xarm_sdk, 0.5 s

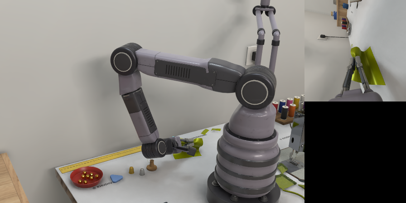R 186 -203 811, -43 -86 -27, -24 40 -89, 2. Camera 52 919 1400, 22 -91 -36, -97 -24 2
arm.set_servo_cartesian([185.7, -203.1, 811.4, -107.0, -22.0, 160.2])
arm.set_gripper_position(16)

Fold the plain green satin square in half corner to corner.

arm.set_servo_cartesian([182.0, -181.0, 788.6, -105.3, -19.9, 159.5])
arm.set_gripper_position(45)
